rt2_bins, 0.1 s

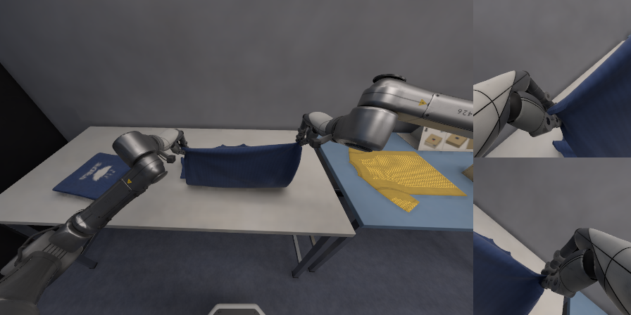R 596 -222 321, 38 5 -92, 91 13 38, 0, tips 17 39 135, 26 52 135, 7 56 138, -11 51 131. L 647 212 230, 37 -9 -92, -90 22 -39, 0, tips 18 -45 134, 26 -56 136, 6 -53 136, -11 -51 131. Base. Head 0 42. Camera 139 0 651, 74 0 -67, 0 -100 0

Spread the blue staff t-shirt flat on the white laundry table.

0 138 128 139 129 124 126 255 128 128 128 128 128 128 128 128 128 128 128 128 135 128 138 126 123 128 255 128 128 128 128 128 128 128 128 128 128 128 128 128 128 128 128 128
